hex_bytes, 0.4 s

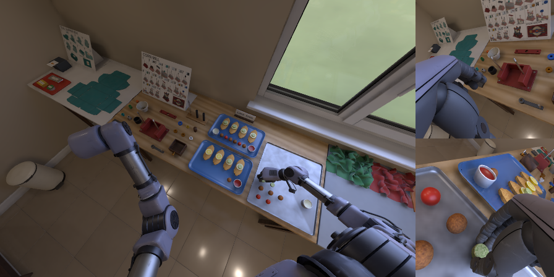R 352 893 190, 0 100 0, -98 0 22, 20, tips 15 27 125, 22 61 126, 5 62 126, -11 40 66, -27 37 59. L -340 523 270, 0 100 0, 42 0 -91, 96, tips 15 12 123, 26 -105 124, 5 -106 125, -16 -106 122, -40 -102 103. Base. Camera 913, 0 88 48, 100 0 0

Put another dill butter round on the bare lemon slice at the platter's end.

800800800800800800F7E80082D7EA8077F87F28008017F58018017E98038017EC800800800800800800000800800800800800800800800800800800800800800800800800800
